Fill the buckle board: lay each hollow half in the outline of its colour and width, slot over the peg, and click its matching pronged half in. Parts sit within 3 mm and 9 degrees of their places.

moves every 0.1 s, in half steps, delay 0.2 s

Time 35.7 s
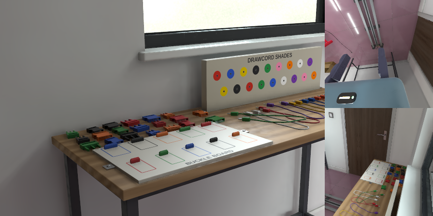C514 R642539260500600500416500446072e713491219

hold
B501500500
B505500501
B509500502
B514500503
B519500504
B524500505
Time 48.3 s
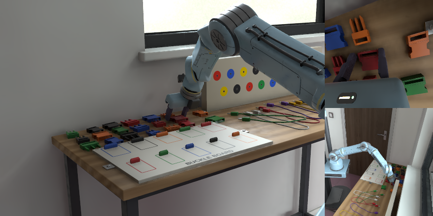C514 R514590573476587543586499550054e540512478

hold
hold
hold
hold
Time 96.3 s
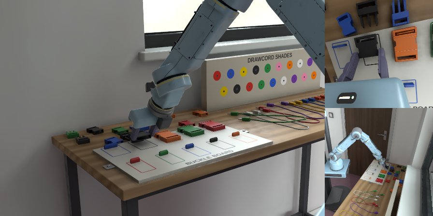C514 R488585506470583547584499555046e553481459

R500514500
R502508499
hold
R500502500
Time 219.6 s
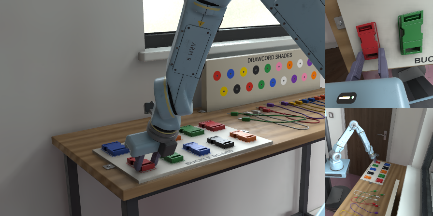C514 R490587462474587541583499555033e533476405

R492500515
hold
hold
R489500518
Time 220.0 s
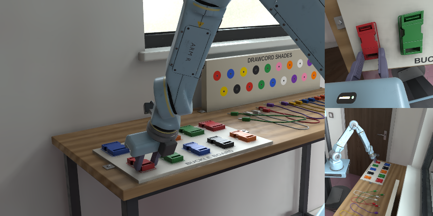C514 R490587462474588540583499556033e533476405

R486500523
hold
hold
R483500526
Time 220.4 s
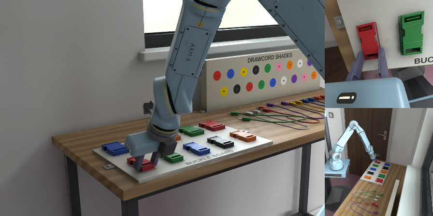C514 R490587462474588539583499556033e532477404

R482500530
hold
hold
hold
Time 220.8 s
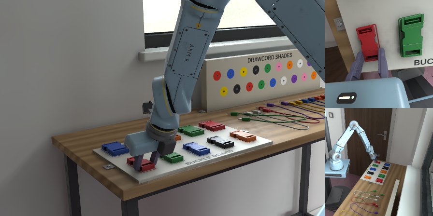C514 R489587464474588540583499556034e531477404

R495500510502502501500
R499500502500500500510
R500500500500500500506
hold
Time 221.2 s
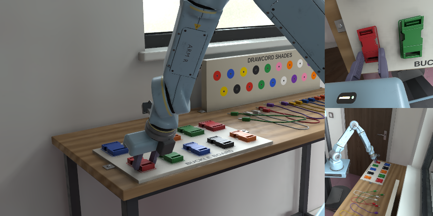C514 R489587464474588539583499556035e531477404

hold
R502498499
hold
R502500499
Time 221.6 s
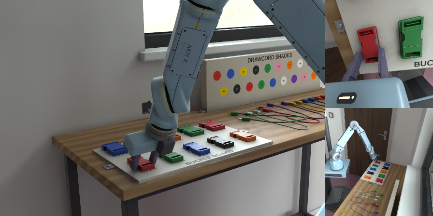C514 R489587464474588540583499556040e531477404

R505500494
R507498490500500500484
hold
R501500496
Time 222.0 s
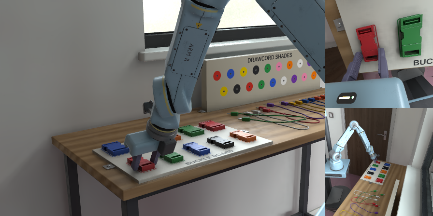C514 R490587463474588540583499556039e533476404

hold
hold
hold
hold
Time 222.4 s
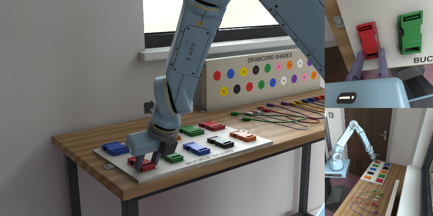C514 R490587462474588540583499556033e533476403

hold
hold
R501500498
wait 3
R500500500500500500510
R500500500500500500507
hold
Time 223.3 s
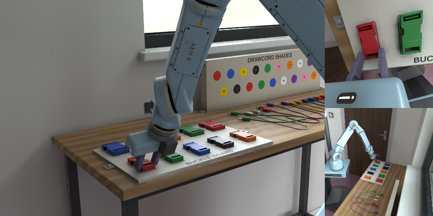C514 R490587462474588540583499556034e533476403

hold
R500498500
R501488502e502498487
R502472501500500500532e505496467
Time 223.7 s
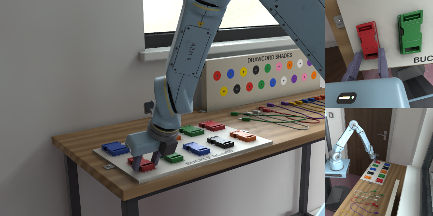C514 R490587462474588540583499556040e533476403

R504448501e513494444
R503428497
R506416492
R507416490
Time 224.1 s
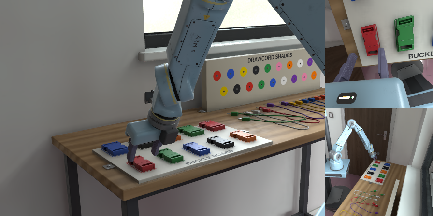C514 R491576462474588540583500556067e536474392

R507434490e521500442
R506458492499500498500e508508454
R503482495e499508475
hold
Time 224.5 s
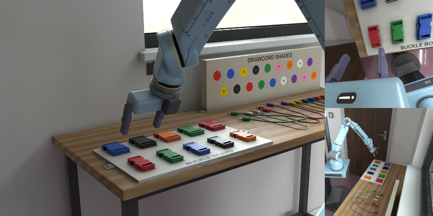C514 R492561459474588540583500556072e541473380

hold
hold
hold
hold
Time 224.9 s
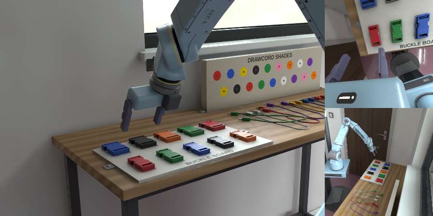C514 R492561459474588540583499556072e541474379

hold
hold
hold
hold
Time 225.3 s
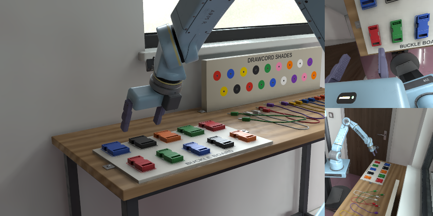C514 R492561459474588540583499556072e541474379

hold
hold
hold
hold
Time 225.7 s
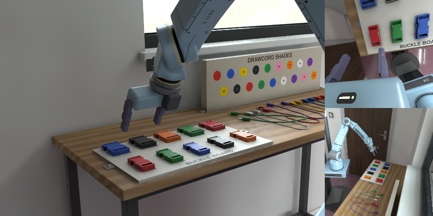C514 R492561459474588540583499556072e541474379

done
